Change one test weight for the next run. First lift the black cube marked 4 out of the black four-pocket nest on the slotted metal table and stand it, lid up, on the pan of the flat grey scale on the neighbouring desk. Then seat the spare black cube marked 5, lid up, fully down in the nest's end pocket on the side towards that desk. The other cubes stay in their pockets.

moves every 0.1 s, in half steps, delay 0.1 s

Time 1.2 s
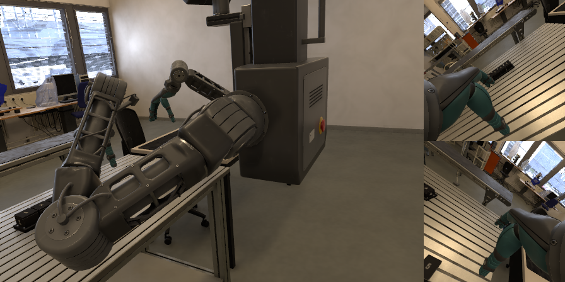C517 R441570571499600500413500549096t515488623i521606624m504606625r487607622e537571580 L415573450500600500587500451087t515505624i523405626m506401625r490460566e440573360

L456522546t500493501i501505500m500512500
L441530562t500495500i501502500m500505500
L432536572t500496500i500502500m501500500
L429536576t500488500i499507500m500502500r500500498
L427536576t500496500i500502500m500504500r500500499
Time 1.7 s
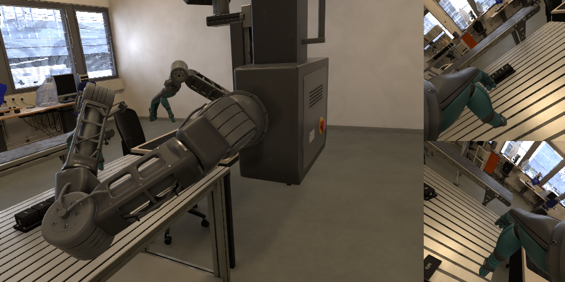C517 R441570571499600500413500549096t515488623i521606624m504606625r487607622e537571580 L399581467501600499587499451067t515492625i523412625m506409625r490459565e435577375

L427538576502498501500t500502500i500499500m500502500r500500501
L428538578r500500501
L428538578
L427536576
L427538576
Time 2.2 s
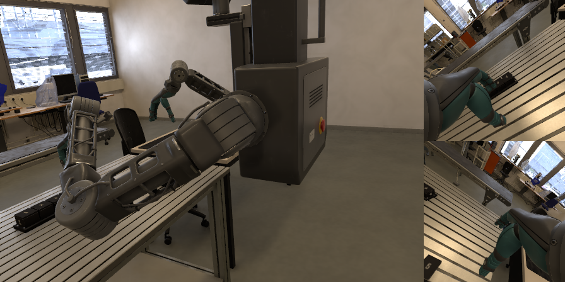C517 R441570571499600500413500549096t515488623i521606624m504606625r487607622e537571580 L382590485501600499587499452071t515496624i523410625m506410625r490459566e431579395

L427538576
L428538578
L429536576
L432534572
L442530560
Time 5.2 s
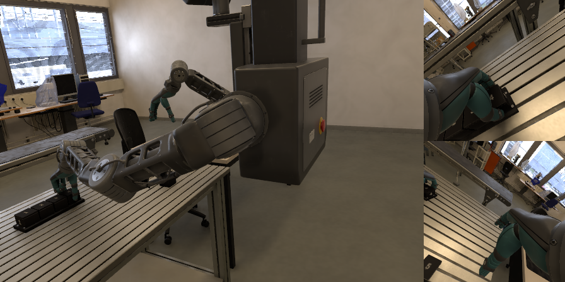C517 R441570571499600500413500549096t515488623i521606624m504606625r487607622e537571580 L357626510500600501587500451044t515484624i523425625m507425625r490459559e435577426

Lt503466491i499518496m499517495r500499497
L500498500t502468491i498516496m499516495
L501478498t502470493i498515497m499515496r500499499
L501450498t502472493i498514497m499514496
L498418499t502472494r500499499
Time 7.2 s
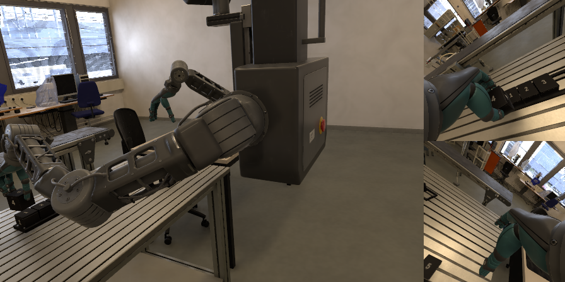C517 R441570571499600500413500549096t515488623i521606624m504606625r487607622e537571580 L343602464500600500595500468044t515484624i524425625m506425626r490457556e429574394

Lt502472493i498514497m499514495
B500498499
Lm500513496 B500495498
Lt502470493m500514496 B500491497
Lt503469493i499515497 B500487495
B500483494
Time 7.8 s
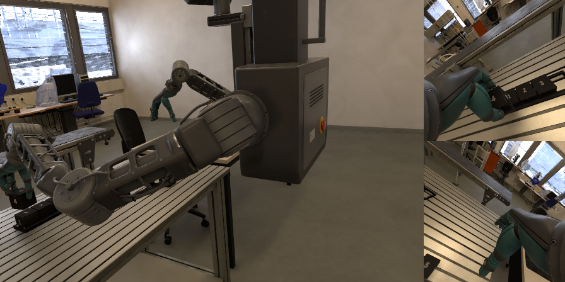C517 R443570573499600500413500549096t515488623i521606624m504606625r487607622e540571583 L344602468500600500594500467044t515484624i523425625m506425625r490457556e430574398

B501479492
B501476491
L499498502t502470493 B501472490
B501468489
B501465487
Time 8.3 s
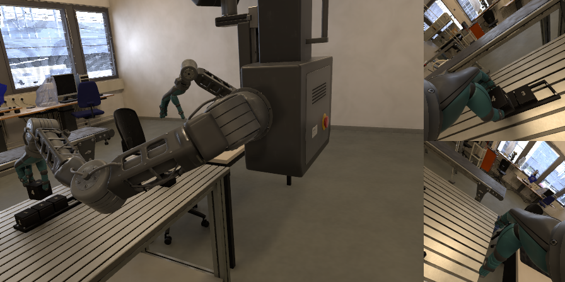C517 R452570587499600500415500552096t515488623i521606624m504606625r487607622e551571594 L351602485500600500593500464044t515484625i524425625m506425626r490457556e435574414

B502461486
B503458485
B503454484
B504451482
B505448481
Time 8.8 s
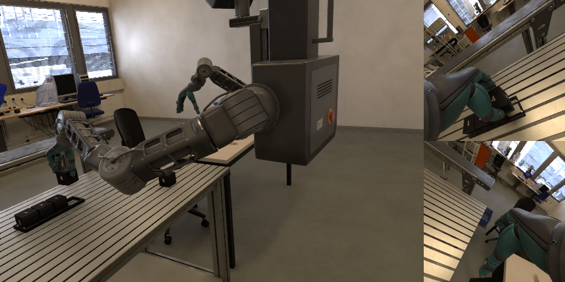C517 R472570614499600500418500557096t515488623i521606624m504606625r487607622e569571614 L364602518500600500591500458044t515484625i524425625m506425626r490457556e443574440

B506446480
B507443479
B509440479
B510437478
B511435477
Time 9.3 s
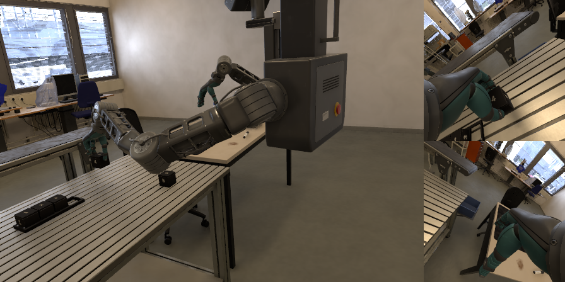C517 R494570644499600500422500563096t515488623i521606624m504606625r487607622e593571640 L380602555500600500588500452044t515484625i524425625m506425626r490457556e455574476

B512433476
B514431475
B516429475
B518428474
B519427474
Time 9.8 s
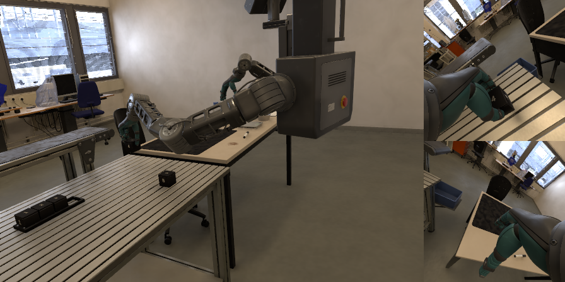C517 R524570683499600500428499569096t515488623i521606624m504606625r487607622e623571670 L403601605500600500583500445044t515484625i524425625m506425626r490457556e470574520

B521426473
B523426473
B524425473
B526425473
B528426473
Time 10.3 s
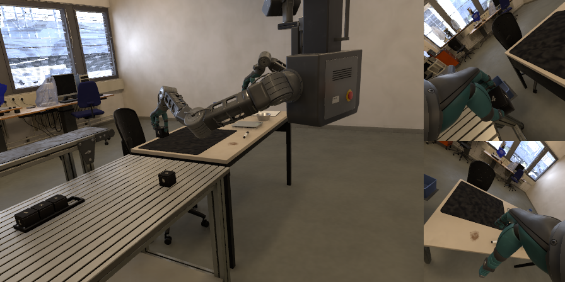C517 R558570725499600500435499576096t515488623i521606624m504606625r487607622e655571703 L429601659500600500578500437044t515484625i524425625m506425626r490457556e488574568

B529426473
B530427473
B532428473
B533429473
B533430473
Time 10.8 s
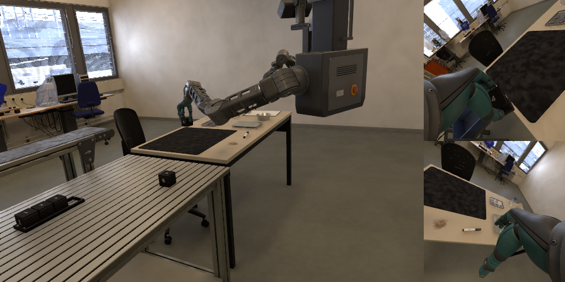C517 R596570770499600500444499583096t515488623i521606624m504606625r487607622e686571734 L461601718500600500570500429044t515484625i524425625m506425626r490457556e507574617

B534432473
B535435474
B536437475
B536439475
Lt501471493i499514497 B536441476
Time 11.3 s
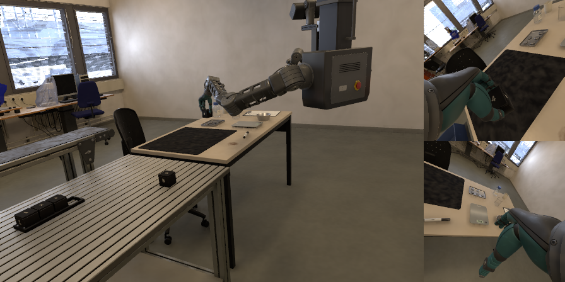C517 R629570806499600500452499588096t515488623i521606624m504606625r487607622e716571763 L490601768500600500563500423044t515484625i524425625m506425626r490457556e526574662

B536444476
B536446477
B535449478
B534452479
B533455480
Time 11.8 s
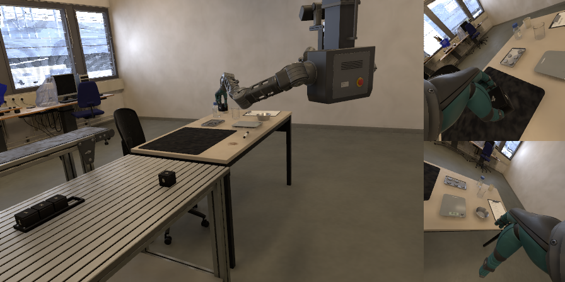C517 R656570834499600500458499591096t515488623i521606624m504606625r487607622e741571786 L514601806500600500557500418044t515484624i524425625m506425626r490457556e544574702

B532457481
B531460482
B530464483
B528467484
B525469486
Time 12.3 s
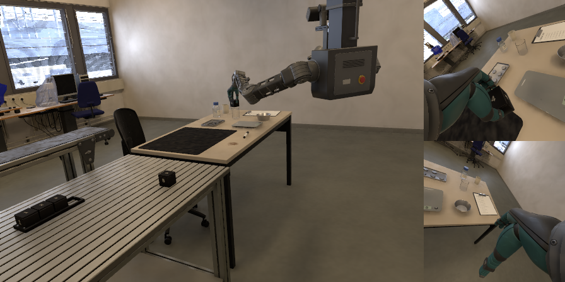C517 R679570858499600500465499594096t515488623i521606624m504606625r487607622e760571804 L536602839500600500552500414044t515484624i524425625m506425626r490457556e558574733

B524472487
B522476488
B520478489
B517481490
B515484492
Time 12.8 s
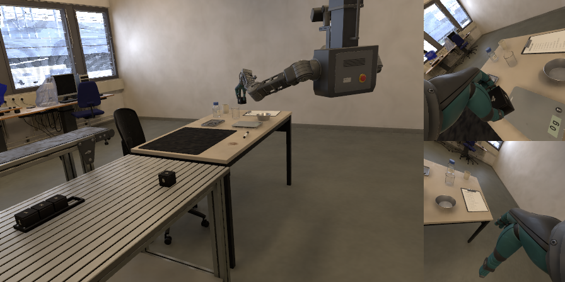C517 R695570873499600500469499595096t515488623i521606624m504606625r487607622e773571815 L551601861500600500548500412044t515484624i524425625m506425626r490457556e568574752

B512487493
B510490495
B508492496
B505495498
hold
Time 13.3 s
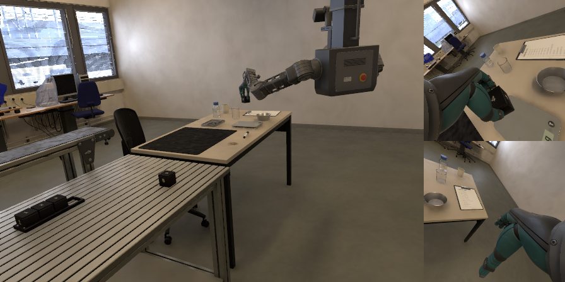C517 R702570880499600500471500596096t515488623i521606624m504606625r487607622e778571820 L558601871500600500546500411044t515484624i524425625m506425626r490457556e572574761

Lt503471493
hold
hold
hold
hold
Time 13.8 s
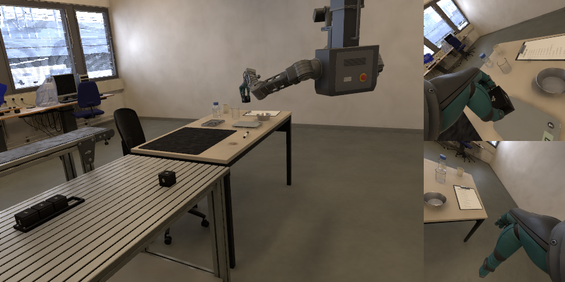C517 R702570880500600500471500596096t515488623i521606624m504606625r487607622e778571820 L558602871500600500546500411044t515484624i524425625m506425626r490457556e571574761

hold
L497520498
L492542495
L488568490
L485582486
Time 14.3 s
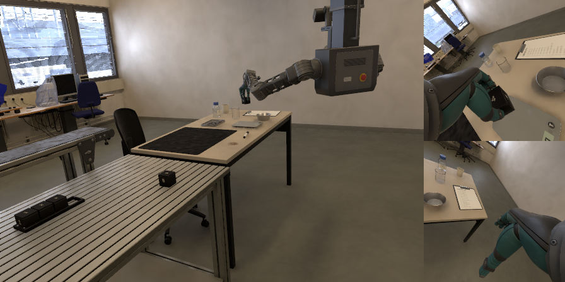C517 R702570880500600500471500596096t515488623i521606624m504606625r487607622e778571820 L557607870500600500546500411044t515484624i524425625m506425626r490457556e572577759

L485594486
L484598487
L488598490
L492592495
L497576498
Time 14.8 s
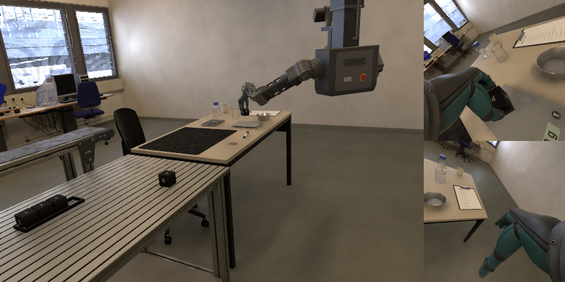C517 R702570880500600500471500596096t515488623i521606624m504606625r487607622e778571820 L553634867500600500546500411044t515484624i524425625m506425626r490457556e574585755

L500558500
L500536500
L500522500
L499514502
L499512502
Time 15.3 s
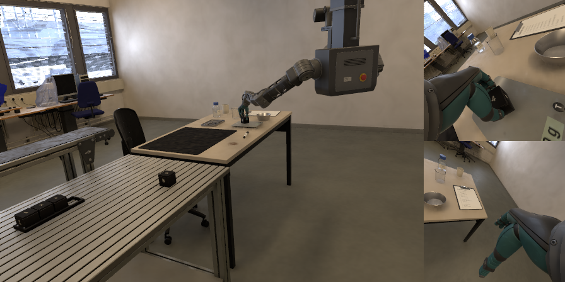C517 R702570880500600500471500596096t515488623i521606624m504606625r487607622e778571820 L553644867501600500546500411044t515484624i524425625m506425626r490457556e577587755

hold
hold
L499504497
hold
Lt502477496i499511498m500511497
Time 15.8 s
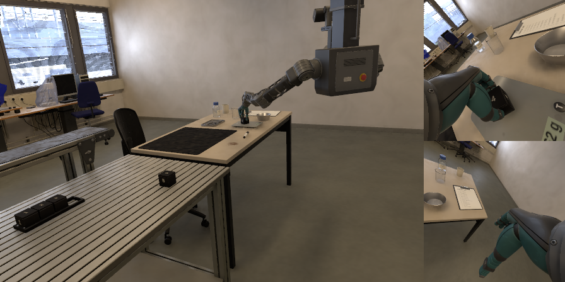C517 R702570880499600500471500596096t515488623i521606624m504606625r487607622e778571820 L553645867500600500546500411044t515484624i524425625m506425625r490457556e577588755

Lt500492499i500504499m500504499
L501502498t500501500i500499500m500499500
Lt500503500i500497500m500497500
Lt500504500i500495500m500495500
L500500500t500513500i500484500m500484500r500502504
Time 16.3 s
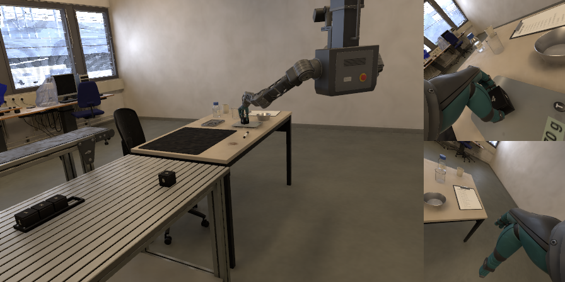C517 R702570880499600500471500596096t515488623i521606624m504606625r487607622e778571820 L553645867500600500546500411050t515487625i524423625m507423626r490457556e577588755

Lt500510500i500487500m500487500r500503506
Lr500502508
L500496500t500500499i500499500m500499500
L500474500t500499500r500500504
L500448500e482482495
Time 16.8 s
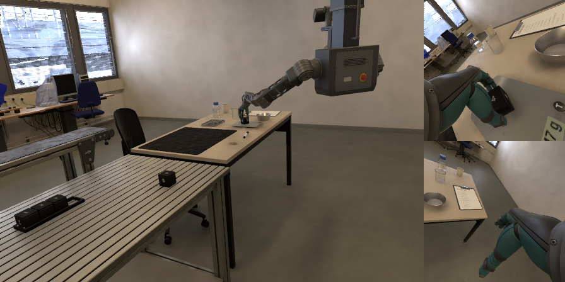C517 R702570880500600500471500596096t515488623i521606624m504606625r487607622e778571820 L553644867500600500546500411073t515497624i524409625m507409626r490460564e576587755

L501418498
L509404494
L533406478
L560426463499502502500
L579450448
